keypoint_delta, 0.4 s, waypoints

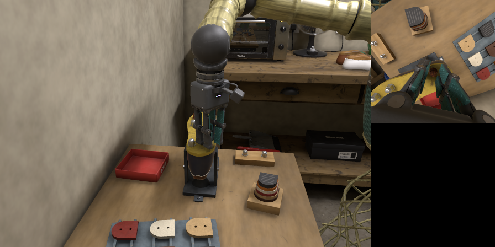R 54 361 709, 0 100 1, -78 1 -63, 24. Camera 535, -1 41 91, 100 2 0

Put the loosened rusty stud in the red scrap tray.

R499500500508501486493501513
